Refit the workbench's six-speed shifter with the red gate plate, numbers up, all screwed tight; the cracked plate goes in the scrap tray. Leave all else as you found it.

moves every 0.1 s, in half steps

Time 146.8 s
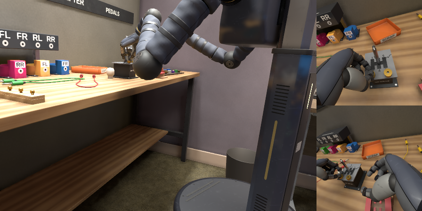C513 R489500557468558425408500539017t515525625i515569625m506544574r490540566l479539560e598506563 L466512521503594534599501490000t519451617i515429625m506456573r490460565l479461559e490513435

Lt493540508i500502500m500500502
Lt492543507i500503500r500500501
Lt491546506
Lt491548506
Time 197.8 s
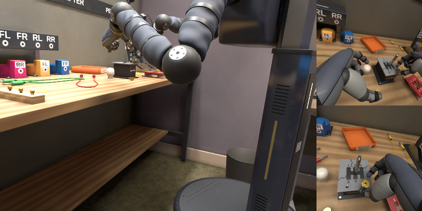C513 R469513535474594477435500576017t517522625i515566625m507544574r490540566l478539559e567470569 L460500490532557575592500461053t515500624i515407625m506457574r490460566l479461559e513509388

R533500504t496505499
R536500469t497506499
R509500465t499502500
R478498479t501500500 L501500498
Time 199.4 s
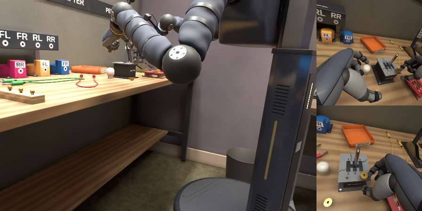C513 R473513532474594478435500576012t514528624i515568626m507544574r490540566l478539559e569470571 L461500491532558575592500461053t515500624i515407625m506457574r490460566l479461559e513509388

R470500473
R472500466 L499500497
R468500494i501494499
R466500532i501495499
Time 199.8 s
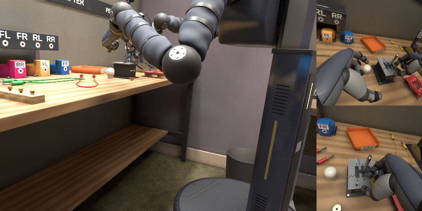C513 R466513529474594478435500576012t515528624i515566625m507544574r490540566l478539559e564470566 L460500490532557575592500461053t515500624i515407625m506457574r490460566l479461559e513509388

R492500538i500499500e508492512 L501500503
R525500525e521496523 L500500504
R530498527e528496528
R523498535t496502500e527496525
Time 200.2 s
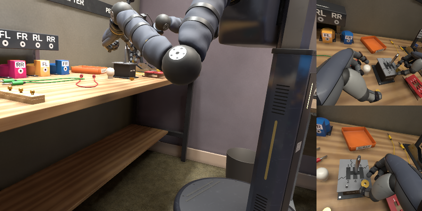C513 R469513535474594477435500576018t517522625i515566626m507544574r490540566l478539559e567469569 L460500490532557575592500461053t515500624i515407625m506457574r490460566l479461559e513509388

R518500513t496505499e517502513
R516502487t497506499
R510500480t499503499
Rt501500500
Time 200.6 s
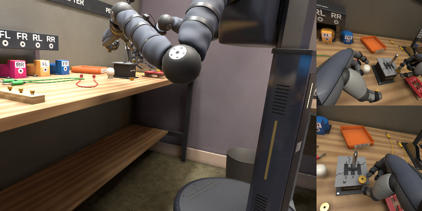C513 R472513534474594478435500576011t514528624i515566626m507544574r490540566l478539559e569470571 L460500490532558575592500461053t515500624i515407625m506457574r490460566l479461559e513509388

hold
hold
R512500490 L500500500
R521498478
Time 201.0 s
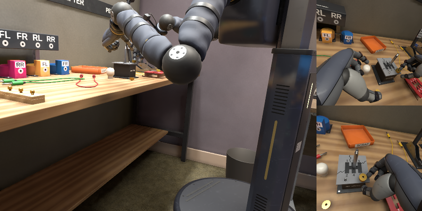C513 R474513533474594478435500576012t515528624i515566626m507544574r490540566l478539559e569470571 L460500490532558575592500461053t515500624i515407625m506457574r490460566l479461559e513509388

R501500481
R475500486
R469500475
R473502464
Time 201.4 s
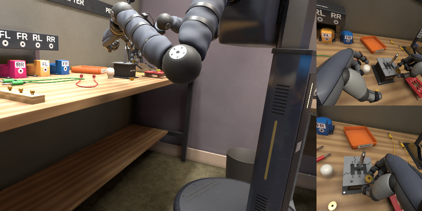C513 R470513529474594478435500576014t515528624i515570626m507544574r490540566l478539559e566471568 L460500491532558575592500461053t515500624i515407625m506457574r490460566l479461559e513509388

R468500494i501494499e480492484
R466498534i501495499e491486496
R492498538i500499500
R523500524i500501500
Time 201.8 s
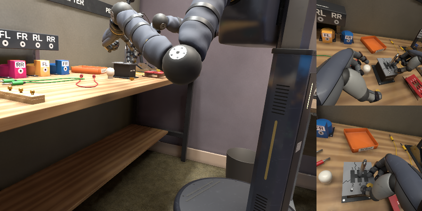C513 R466513533474594477435500576013t518527625i515565625m507544574r490540566l478539559e564469566 L460500490532558575592500461053t515500624i515407625m506457574r490460566l479461559e513509388

R531500525
R526500532t496502500
R533500504t495505499 L501500503
R536500469t497506499e510502508
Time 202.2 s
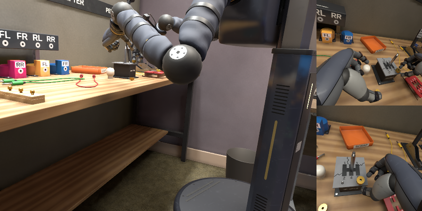C513 R473513535474594477435500576013t514527625i515566625m507544574r490540566l478539559e570470571 L461500491532558575592500461053t515500624i515407625m506457574r490460566l479461559e513509388

R509500465t500502499
R476498478t501500500
R470500473
R474502467
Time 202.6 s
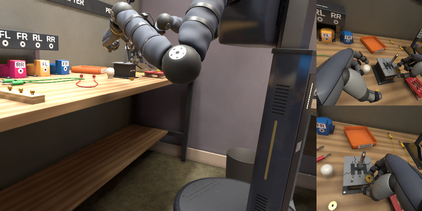C513 R471513530474594478435500576014t515528624i515571626m507544574r490540566l478539559e566470568 L460500491532558575592500461053t515500624i515407625m506457574r490460566l479461559e513509388

R469500497i500494499
R464498533i500494499 L501498496
R491498535i500498500
R524500522i500501500e523496524 L501500503
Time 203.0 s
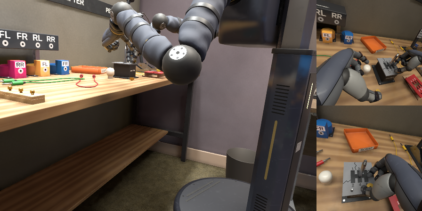C513 R466513533474594477435500576012t517527625i515565625m507544574r490540566l478539559e564470566 L460500490532558575592500461053t515500624i515407625m506457574r490460566l479461559e513509388

R531500525i500501500e530496529 L501500503
R523500535e527498525
R518502513t498505499e516500515
R515502484
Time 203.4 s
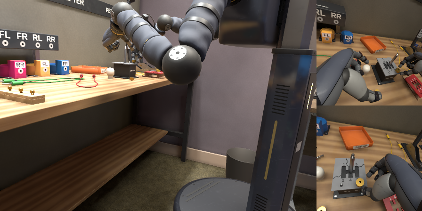C513 R471513536474594477435500576012t515527624i515566625m507544574r490540566l478539559e569470571 L460500491532558575592500461053t515500624i515407625m506457574r490460566l479461559e513509388

R500500472
R487498478t501500500
R487498489
R495500496 L500500500
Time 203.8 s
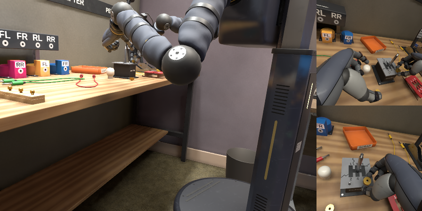C513 R470513532474594478435500576012t515528624i515566625m507544574r490540566l478539559e567470569 L460500490532558575592500461053t515500624i515407625m506457574r490460566l479461559e513509388

hold
hold
R500498500t500504500i500497500
R500496500t500505500i500496500
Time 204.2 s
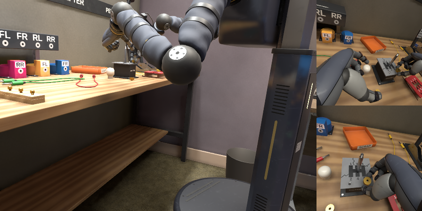C513 R470513532474594478435500576011t515528624i515565625m507544574r490540566l478539559e567470569 L460500490532558575592500461053t515500624i515407625m506457574r490460566l479461559e513509388

R501496503i500496500
Rt500504500i501495500
R500500500t500503499i501496499
Rt500509497i501491497m500500497r500500497l501500498
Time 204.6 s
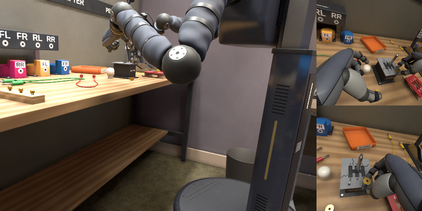C513 R470512532474594478435500576007t515531625i516562626m507544574r490540566l478539559e567470569 L460500490532558575592500461053t515500624i515407625m506457574r490460566l479461559e513509388

R500498500t501515495i502486495
R500496500t502516495i502486495m500500497r500500497l501500497
R502494501t502516495i502486495m500500497r500500497
R502492501m500500497r500500497l500500498
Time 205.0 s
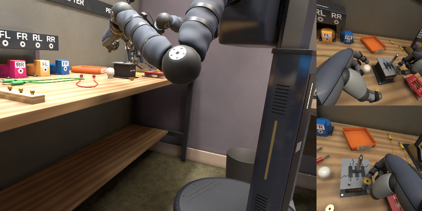C513 R470512532474594478435500576005t515532624i515561625m507544570r490540562l479539556e567470569 L460500490532558575592500461053t515500624i515407625m506457574r490460566l479461559e513509388

Rm500500497r500500497l500500498
Rm500500497r500500497l500501498
hold
Rm500500497r500501497l500501498
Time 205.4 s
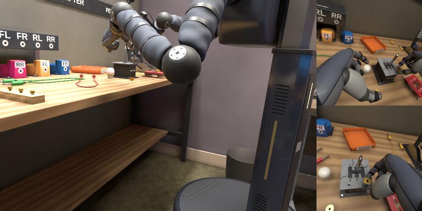C513 R470511532474594478435500576005t515532624i515561625m507544567r490540559l479540554e567469569 L460500490532558575592500461053t515500624i515407625m506457574r490460566l479461559e513509388

R501498498
R501488498m500500497l500501498
R507478494r500501498
R528486478
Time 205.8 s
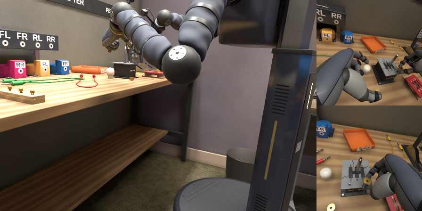C513 R471508531474594478435500576005t515532624i515561625m507544564r490541557l478541552e567468569 L460500490532558575592500461053t515500624i515407625m506457574r490460566l479461559e513509388

R549500461m499501498r499501499l500501499e512504509 L502500501
R563516447e513514505
R564532445e515526501
R544562463r500501499e515538495 L500500500
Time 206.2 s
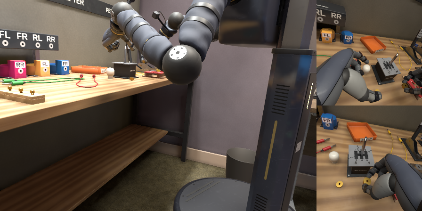C513 R484514521474594478435500576006t515532624i515561625m506545562r490542556l478542551e569472571 L461500490532558575592500461053t515500624i515407625m506457574r490460566l479461559e513509388

R519584484e514544491
R506576496e512536492
R501554498
R500532500
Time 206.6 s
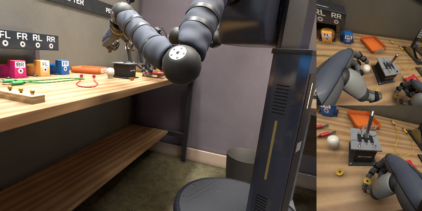C513 R486528519474594478435500576006t515532624i515561625m506545562r490543556l478542551e572480569 L460500491532558575592500461053t515500624i515407625m506457574r490460566l479461559e513509388

R501518498
R500514500
R500514500
hold
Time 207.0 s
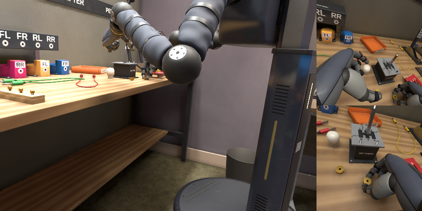C513 R486531519474594478435500576006t515532624i515561625m506545562r490543556l478542551e573482568 L461500491532558575592500461053t515500624i515407625m506457574r490460566l479461559e513509388

hold
Rt502512497i502489497 L496502522490502505500
Rt501504499i501496499 L489506545479502509500
Rt500499500i500501500 L483508560474500512500
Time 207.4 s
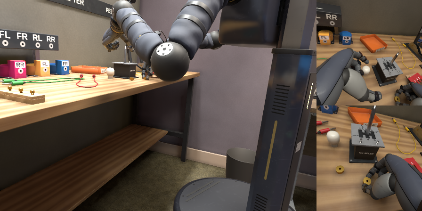C513 R486531519474594478435500576007t516532624i516562625m506545562r490543556l478542551e573482568 L459501497530566568592500460053t515500624i515407625m506457574r490460566l479461559e506508391

R499496502t500498500i500502500 L483508566472500513500
R500478500t499497500i499503500 L482508568469500514500
R500454500t500496500i500504500 L483508566469498514500e429488584
R500434500t500494500i500505500m500499505r500500503l500498503 L488510564471498515500
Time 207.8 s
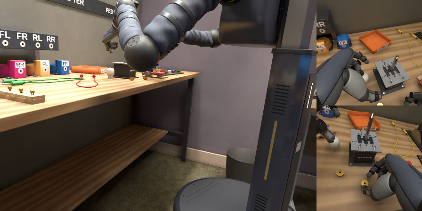C513 R486526519474594478435500576011t515529624i515565625m506545562r490543556l478542551e572480569 L455504509524581553592499460053t515500624i515407625m506457574r490460566l479461559e488504406

R500422500i500504500m500499504r500499504l500499503e489458513 L497512563475500514500
R502420507m500499509r500498507l501498506e492454516 L504512555484500509500
R504426517499498502500m500498505r500499503l501499503e503460520 L509512544495500502500
R506446530491492507500m500498504r500500502 L513514539
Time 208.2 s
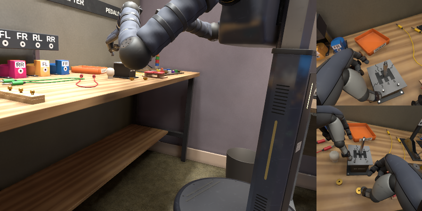C513 R486508522473593476434500575017t515524624i515569625m506543570r490541562l479540556e571471572 L455507522519589542592500460053t515500624i515407625m506457574r490460566l479461559e482504421

R505466543482484513500m500500502r500500502l500500502 L515516538
R508482552479480516500m500500502 L516514536
R509490559476480517500 L516512532
R509492561476480517500m500501502r500500502l500500502 L511508517
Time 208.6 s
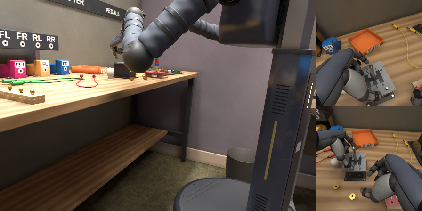C513 R487504531469586459425503566017t515524624i515570625m506542572r490541563l478540558e586472582 L458510529519589543592500460053t515500624i515407625m506457574r490460566l479461559e483507428

R506494562478480517500r500500502
R507494560478480517500
R507494560476480517500m500501501r500499501l501499501
R508494563476480517500
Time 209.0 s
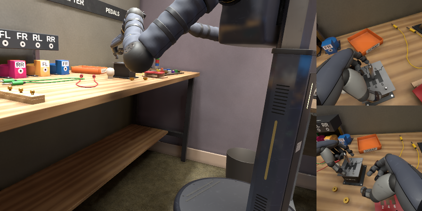C513 R488502546467571438414504551017t515524624i515570625m506543574r490540566l479539560e601472587 L458510529519588543592500460053t515500624i515407625m506457574r490460566l479461559e483507428

R506494562478480517500
R504494555481482516500
R504494545483486515500e514518497
R503496525490492509500
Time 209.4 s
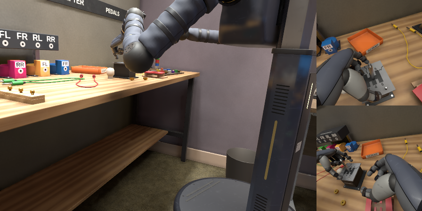C513 R489500557467558425408500540017t515524624i515570625m506544574r490540566l479539560e607474588 L458511529519588543592500460053t515500624i515407625m506457574r490460566l479461559e483507428

hold
hold
hold
hold
hold
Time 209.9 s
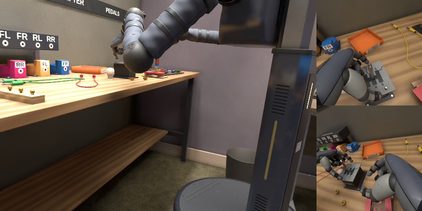C513 R489500557467557425408500540017t515524624i515570625m506544574r490540566l479539560e607475588 L458510529519588543592500460053t515500624i515407625m506457574r490460566l479461559e483507428

hold
R501500498
hold
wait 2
L502508505500498500500
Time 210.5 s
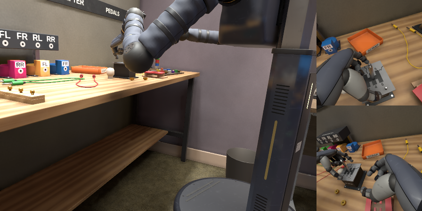C513 R489500557467557425408500540017t515524624i515570625m506544574r490540566l479539560e607475588 L458510529519588543592500460053t515500624i515407625m506457574r490460566l479461559e483507428

L503516508500496500500
L502518505
L502516501
hold
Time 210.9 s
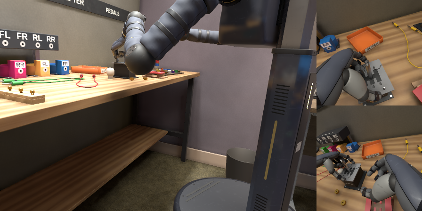C513 R489500557467557425408500540017t515524624i515570625m506544574r490540566l479539560e607475588 L459514531518588543592500462053t515500624i515407625m506457574r490460566l479461559e485509429

L500502500
hold
L500502500i499500500
Lt500494500i499505500
Lt500493500i500506500
Li500506500
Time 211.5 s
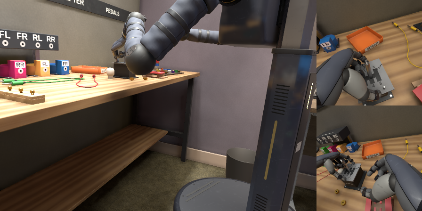C513 R489500557467557425408500540017t515524624i515570625m506544574r490540566l479539560e607475588 L459514530518588543592500462048t516496624i515409625m506457574r490460566l479461559e485509429

Lt500493500i500501500
Lt500495501i500505501
Lt500488501i500512501m500500498r500500498l500500498
Lt500483500i501519500m500500497r500500497l501500497
Lt500482499i501519500m500500497
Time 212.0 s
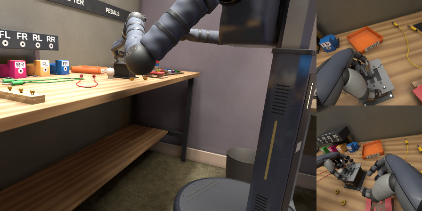C513 R489500557467557425408500540017t515524624i515570625m506544574r490540566l479539560e607475588 L459514530518588543592500462047t516495625i515409625m506457572r490460564l479461558e485509429

Lm500500497r500500497l501499497
Lm500500497r500500497
Lm500500497l500500498
Lm500500497r500500497l500500498
hold
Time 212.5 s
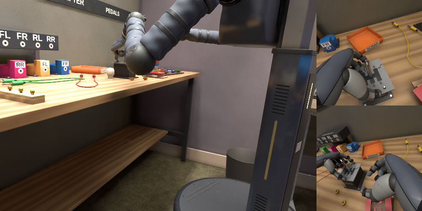C513 R489500557467557425408500540017t515524624i515570625m506544574r490540566l479539560e607475588 L459514530518588543592500462047t516495625i516409625m506457567r490460560l479460554e485509429

Rt500495500i500505500 Lm500500497r500499497l500499498
Rt500487500i500513500 L500500500
Rt500479500i500521500 L500498500m500500497r500499498l500499498
Rt500481500i500519500 L500494500
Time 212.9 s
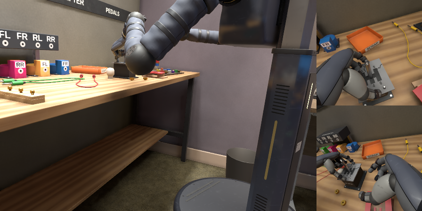C513 R489500557467557425408500540041t515509625i515586626m506544574r490540566l479539560e607475588 L459514530518589543592500462047t516495625i516409625m506457564r490459557l478459552e485509429

L500488500
L500482500m500499499r500499499l500499499
L500480500
L500472500
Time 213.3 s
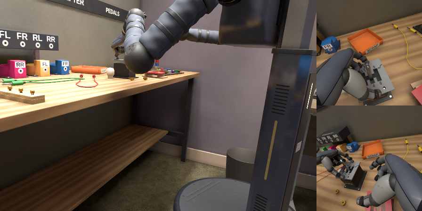C513 R489500557467557425408500540053t515501624i515593625m506544574r490540566l479539560e607475588 L459510530518588543592500462048t516495625i515409625m506456563r490458556l478458551e484508430

L500462500r499498499
L500452500
L502448501
L502444501
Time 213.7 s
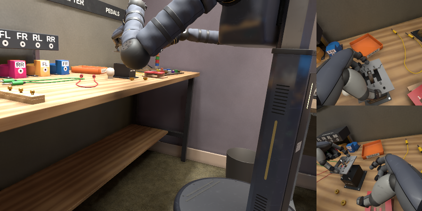C513 R489500557467557425408500540053t515501624i515593625m506544574r490540566l479539560e607475588 L459500531518588543592500462048t516495624i515409625m506456563r490457556l478458551e480505434

L499446502
L499452502
L500462500
L500480500
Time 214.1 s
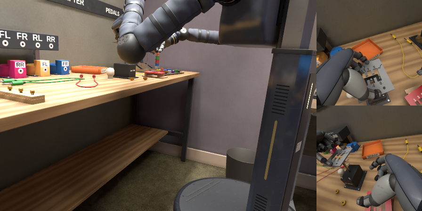C513 R489500557467557425408500540053t515501624i515593625m506544574r490540566l479539560e607475588 L459490531518588543592500462048t516495624i515409625m506456563r490457556l478458551e477501439

L502494501
hold
hold
L478500513500498500500e492490503
L455500528
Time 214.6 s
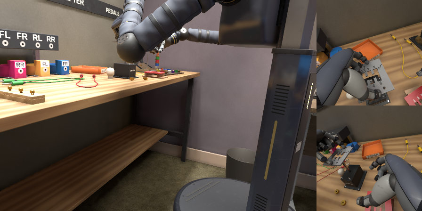C513 R489500557467557425408500540053t515501624i515593625m506544574r490540566l479539560e607475588 L457490532518588543593500462048t516495624i515409625m506456563r490457556l478458551e476500440

L433500541500498500500
L420500551499498502500
L413502554499496502500
L413508552
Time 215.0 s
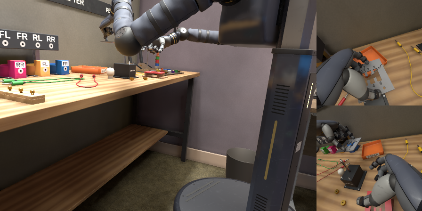C513 R489500557467557425408500540053t515501624i515593625m506544574r490540566l479539560e607475588 L440491542517589543593499464048t516495624i515409625m506456563r490457556l478458551e473494448

L419524550
L424542548501498503500
L430560544
L438572538
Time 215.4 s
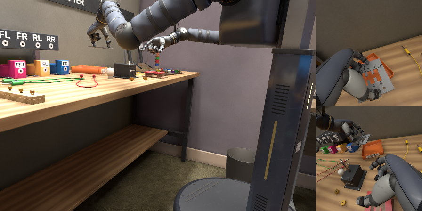C513 R489500557467557425408500540053t515501624i515593625m506544574r490540566l479539560e607475588 L423499553517589543593500464048t516495624i515409625m506456563r490457556l478458551e472490458

L441576535
L447576533
L458562527
L469544518
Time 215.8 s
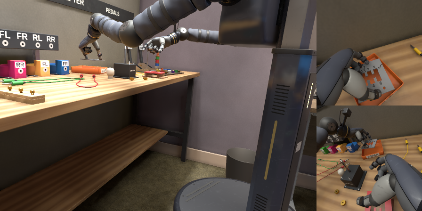C513 R489500557467557425408500540053t515501624i515593625m506544574r490540566l479539560e607475588 L411515560517589543593500464048t516495624i515409625m506456563r490457556l478458551e474487466

L484522509
L497506503500498500500
L500500500
hold
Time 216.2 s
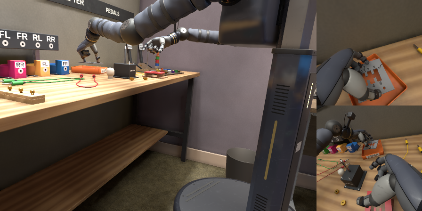C513 R489500557467557425408500540053t515501624i515593625m506544574r490540566l479539560e607475588 L409518561516589543594500465048t516495624i515409625m506456563r490457556l478458551e474486469

L500502500
L496514500500498500500
L491530501
L495538502499498502500
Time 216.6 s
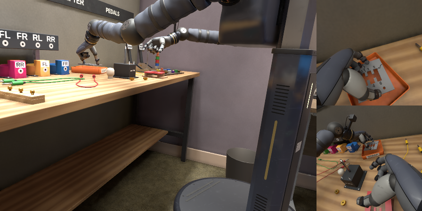C513 R489500557467557425408500540053t515501624i515593625m506544574r490540566l479539560e607475588 L408521561516589543594500466048t516495624i515409625m506456563r490457556l478458551e475486470

L500538500
L501530498
L498520499
L500514500
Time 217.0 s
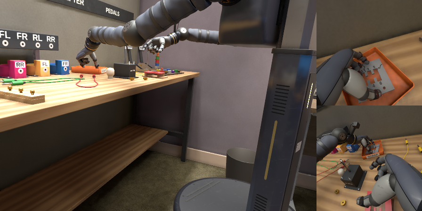C513 R489500557467557425408500540053t515501624i515593625m506544574r490540566l479539560e607475588 L408529561515589543594500467048t516495624i515409625m506456563r490457556l478458551e476487471

L500510500
hold
hold
R505514498512496496500 Lm500499500
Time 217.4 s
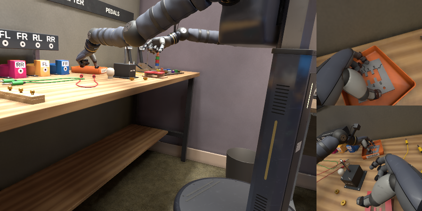C513 R489500557467557425408500540053t515501624i515593625m506544574r490540566l479539560e607475588 L408530561515589543594500467048t516495624i515409625m506456563r490457556l478458551e476487471

R511530498524490492500 Lt500488501i500512501m500500502r500501502l501501502
R513536499530488490500 Lt499501501i499501501m500501507r500502506l501503504
R512538496530488490500 Lt499509500i499493500m500501507r500501506l501502506
R512538496530488488500 Lt499511499i500491499m500500506r500502508l501502507
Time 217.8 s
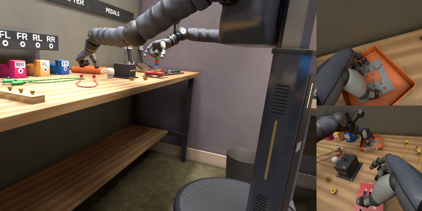C513 R492508557477573436405499532053t515501624i515593625m506544574r490540566l479539560e606472588 L408530561515589543594500467049t515497625i515409626m506456569r490459560l479460554e476487471

R514536497530488488500 L500498500t499511499i500490499m500500506l500501505
R512536496530488490500 L500476500t499508498
R510532497526490493500 L503448499t500501500i501500500
R507518498515494495500 L503426497t500498500i500502500
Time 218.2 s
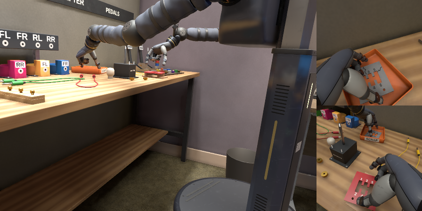C513 R495516557487586451403499524053t515501624i515593625m506544574r490540566l479539560e604469589 L408526561515589543594500467065t514508624i515398625m506456574r490460566l478461559e475487470

L507420488503500499500i500502500e481490476
L525436463508502497500
R501500498 L547460434513502494500
R500500496 L556476415516502493500
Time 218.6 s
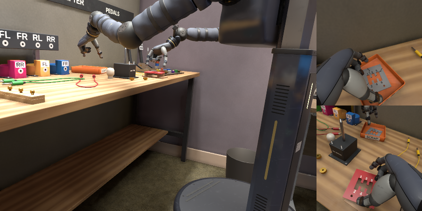C513 R496518557489588454403500522053t515501624i515593625m506544574r490540566l479539560e603469589 L414511553516586548594501466061t515505624i515401625m506456574r490460566l478461559e473491458

R501500498 L560484412516504493500
L563488413516504491500
L563490413516504491500
L562490412516504493500
